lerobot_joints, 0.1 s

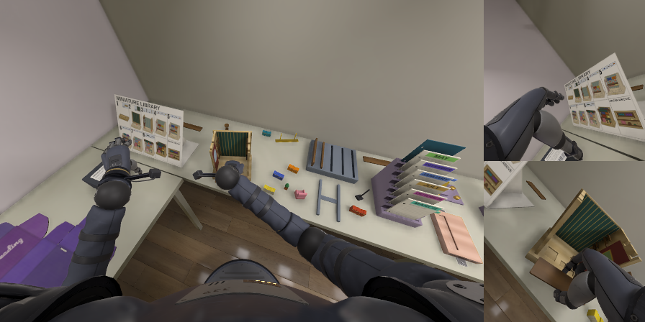R joints 24 -1 -53 95 -15 -89 55, 498 48 70, 5 -2 -100, 100 -7 5, 21, tips 15 21 124, 15 69 125, 7 45 62, -10 42 56, -22 41 51. L joints -12 26 8 130 -16 -53 42, 500 398 215, 58 27 -77, -69 -32 -64, 96, tips 15 12 123, 21 -106 124, 4 -106 125, -13 -107 122, -28 -104 102. Torso joints 747. Base. Head 0 52. Camera 125 1 671, 62 0 -79, 0 -100 0
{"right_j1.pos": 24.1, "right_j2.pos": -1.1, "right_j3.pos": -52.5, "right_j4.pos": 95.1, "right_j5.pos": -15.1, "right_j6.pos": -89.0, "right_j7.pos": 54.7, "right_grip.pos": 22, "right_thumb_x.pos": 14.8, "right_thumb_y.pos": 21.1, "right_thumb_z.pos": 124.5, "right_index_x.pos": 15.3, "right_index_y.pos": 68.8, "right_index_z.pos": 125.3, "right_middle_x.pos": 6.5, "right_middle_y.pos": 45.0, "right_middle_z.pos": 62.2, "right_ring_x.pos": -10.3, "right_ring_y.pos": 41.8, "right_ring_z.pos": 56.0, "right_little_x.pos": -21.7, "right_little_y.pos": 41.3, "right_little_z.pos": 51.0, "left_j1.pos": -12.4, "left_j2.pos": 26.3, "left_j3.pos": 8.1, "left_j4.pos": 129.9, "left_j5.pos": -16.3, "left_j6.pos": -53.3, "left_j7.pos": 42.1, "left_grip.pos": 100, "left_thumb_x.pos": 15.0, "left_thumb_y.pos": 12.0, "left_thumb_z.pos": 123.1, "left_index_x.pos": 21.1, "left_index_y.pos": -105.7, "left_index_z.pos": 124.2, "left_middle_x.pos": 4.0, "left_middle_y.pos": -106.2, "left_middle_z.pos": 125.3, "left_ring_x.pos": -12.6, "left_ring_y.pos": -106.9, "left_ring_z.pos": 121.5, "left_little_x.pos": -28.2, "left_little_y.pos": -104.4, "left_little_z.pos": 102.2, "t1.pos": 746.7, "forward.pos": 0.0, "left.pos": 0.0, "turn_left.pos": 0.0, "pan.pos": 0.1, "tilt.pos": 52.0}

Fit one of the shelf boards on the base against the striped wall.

{"right_j1.pos": 26.3, "right_j2.pos": -0.9, "right_j3.pos": -53.7, "right_j4.pos": 93.8, "right_j5.pos": -13.3, "right_j6.pos": -88.9, "right_j7.pos": 55.8, "right_grip.pos": 6, "right_thumb_x.pos": 16.3, "right_thumb_y.pos": 33.8, "right_thumb_z.pos": 121.5, "right_index_x.pos": 16.7, "right_index_y.pos": 57.1, "right_index_z.pos": 122.5, "right_middle_x.pos": 6.5, "right_middle_y.pos": 45.1, "right_middle_z.pos": 62.2, "right_ring_x.pos": -10.5, "right_ring_y.pos": 42.0, "right_ring_z.pos": 55.8, "right_little_x.pos": -21.1, "right_little_y.pos": 41.0, "right_little_z.pos": 51.6, "left_j1.pos": -12.4, "left_j2.pos": 26.3, "left_j3.pos": 8.2, "left_j4.pos": 130.0, "left_j5.pos": -16.1, "left_j6.pos": -53.4, "left_j7.pos": 42.1, "left_grip.pos": 100, "left_thumb_x.pos": 15.0, "left_thumb_y.pos": 12.0, "left_thumb_z.pos": 123.1, "left_index_x.pos": 21.1, "left_index_y.pos": -105.7, "left_index_z.pos": 124.2, "left_middle_x.pos": 4.0, "left_middle_y.pos": -106.2, "left_middle_z.pos": 125.3, "left_ring_x.pos": -12.6, "left_ring_y.pos": -106.9, "left_ring_z.pos": 121.5, "left_little_x.pos": -28.2, "left_little_y.pos": -104.4, "left_little_z.pos": 102.2, "t1.pos": 745.8, "forward.pos": 0.0, "left.pos": 0.0, "turn_left.pos": 0.0, "pan.pos": 0.1, "tilt.pos": 52.0}
